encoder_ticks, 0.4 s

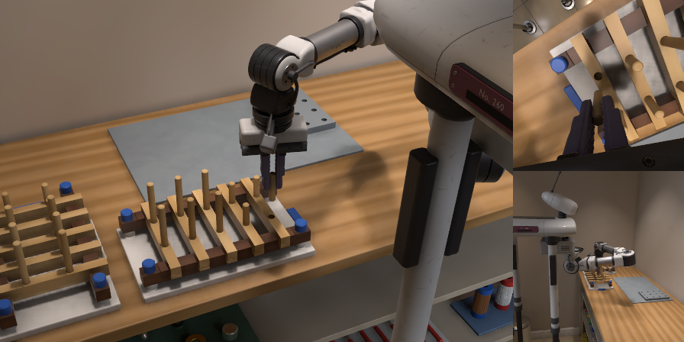R joints 24 99 -79 138 -76 91 -50, 461 226 128, 1 -1 -100, 27 96 0, 11. Torso joints 654. Base. Camera -469 652 855, 76 -32 -57, -39 -92 0
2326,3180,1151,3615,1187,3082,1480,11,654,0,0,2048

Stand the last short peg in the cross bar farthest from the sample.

2300,3171,1117,3633,1157,3059,1517,0,654,0,0,2048
